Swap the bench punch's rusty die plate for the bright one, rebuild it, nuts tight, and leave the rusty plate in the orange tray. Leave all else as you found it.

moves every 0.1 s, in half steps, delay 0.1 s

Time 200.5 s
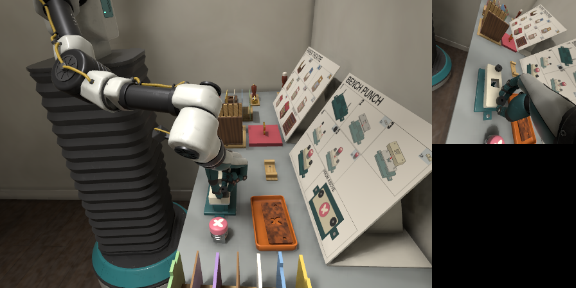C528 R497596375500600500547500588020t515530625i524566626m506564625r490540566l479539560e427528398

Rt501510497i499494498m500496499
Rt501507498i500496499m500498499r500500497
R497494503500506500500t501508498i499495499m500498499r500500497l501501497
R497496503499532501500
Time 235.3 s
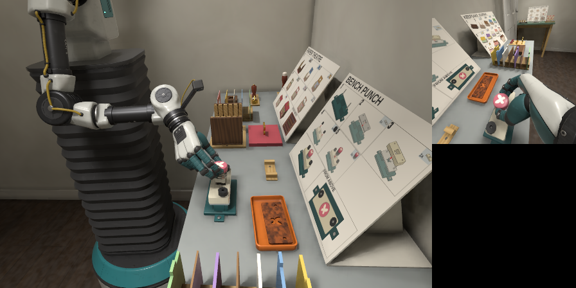C528 R494589389564577495492500400034t515523624i523571625m506572625r490542556l478542551e386556428

R499506501
R500508503
R500508503
R500508503
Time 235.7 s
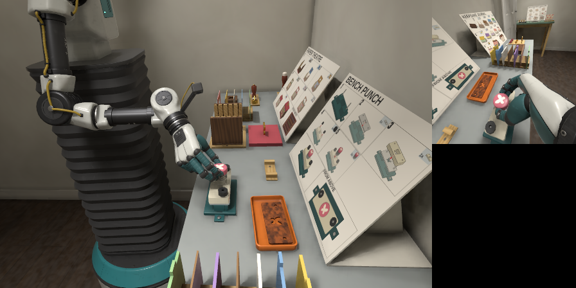C528 R494591389565576494491500400034t515523624i523571625m506572625r490542556l478542551e385556429

R500506503
R500506503m499495499r499501499
R500506500
hold
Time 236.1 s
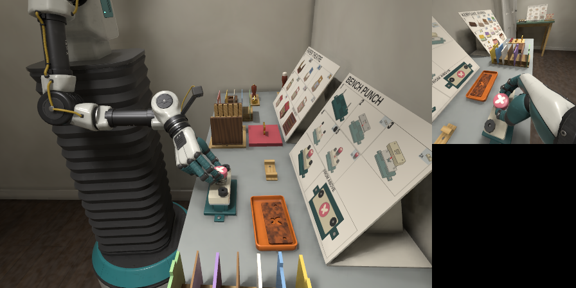C528 R494593389565576494491500400034t515523624i523571625m506572625r490543556l478542551e386557429

R501500501
hold
hold
R500496503
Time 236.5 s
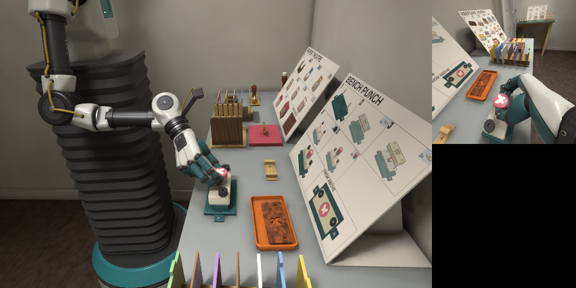C528 R494594389565576494491500400034t515523624i523571625m506572625r489543556l478542551e386557430

Rt500506499i500496499m500497499
Rt501500500i500499500m500499500
Rt500498500i500502500m500502500
Rt500496500i500505500m500505500
Rt500494500i500508500m500507500r500499502l500499502
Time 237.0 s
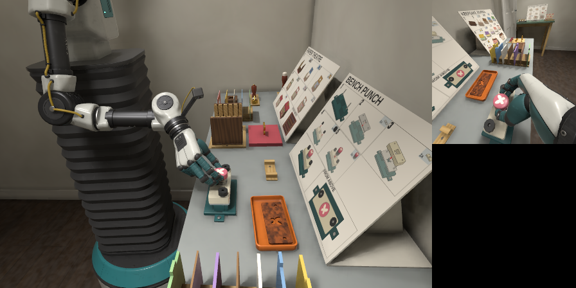C528 R494594389565576494491500400038t515521624i523573625m506574625r489543556l478542551e386557430

R499496501t500494500i500506500r501497503l500500503
Ri500503500r500499505l500499504
R501494501m501501500r500499503
R501476501m501500500r500501505l501497504
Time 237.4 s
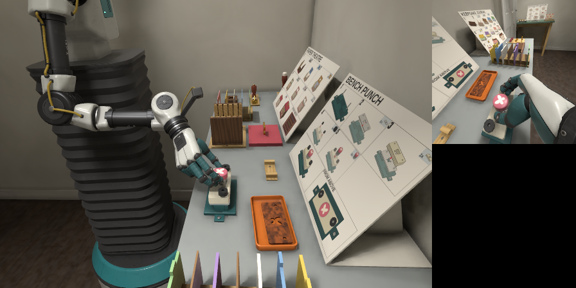C528 R494593389565576494491500400049t515515624i523579625m506579625r490541560l478541555e385557429

R500454500t500494500i500505500m501505500r500499505l501498503
R493428487t500491500i500508500m500508500r500499505l501499503
R488414473r500500502
R484410460r500500501l500500501
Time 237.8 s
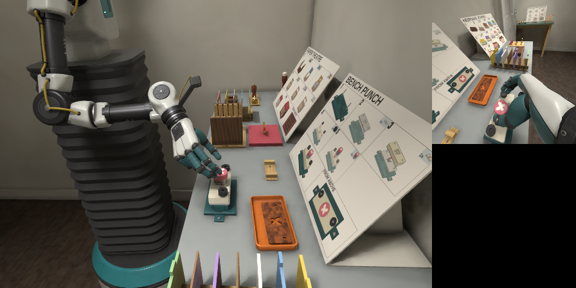C528 R493581387565576494491500400064t515508624i524586626m506586625r490540566l479539559e384554422

R483422456500500503500
R484440463
R489458477
R496478490
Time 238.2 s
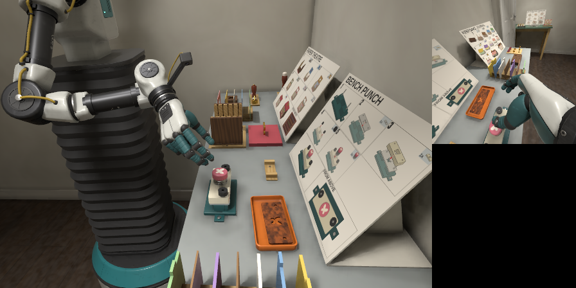C528 R489569379564576494491500400066t515506624i524587626m506587625r490540566l478539559e381543405

hold
hold
hold
hold
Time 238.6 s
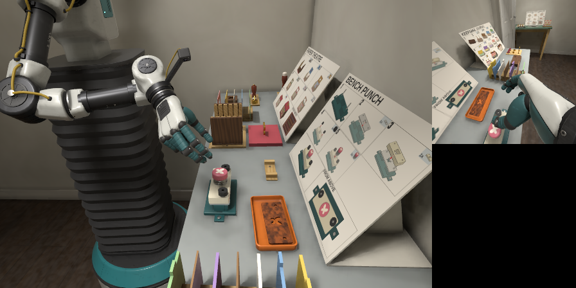C528 R489568378564576494491500400066t515506624i524587626m506587625r490540566l478539559e381542404

hold
R501500501
hold
hold
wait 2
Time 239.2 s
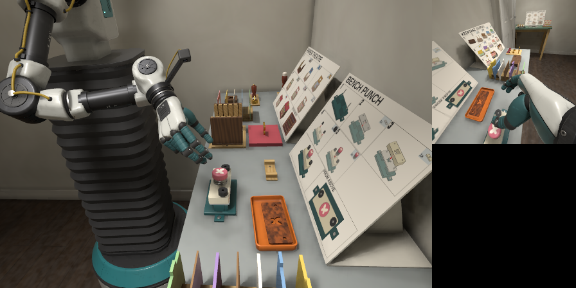C528 R489569378564576494491500400066t515506624i524587626m506587625r490540566l478539559e381542404

hold
hold
hold
hold
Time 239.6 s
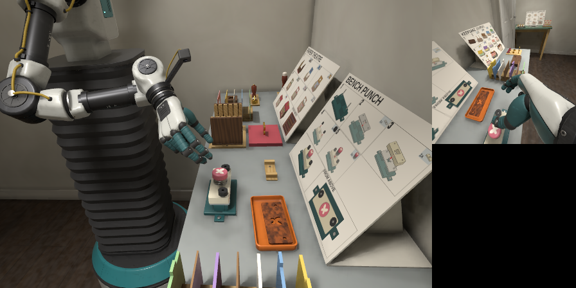C528 R489569378564576494491500400066t515506624i524587626m506587625r490540566l478539559e381542404

hold
hold
hold
hold
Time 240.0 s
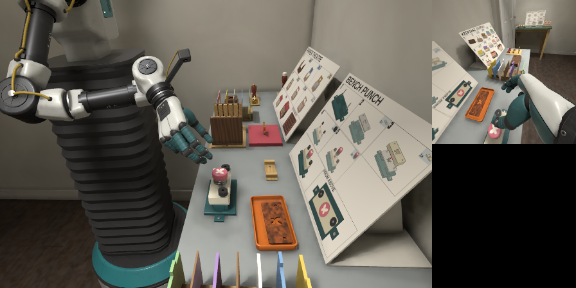C528 R489569378564576494491500400066t515506624i524587626m506587625r490540566l478539559e381542404

done
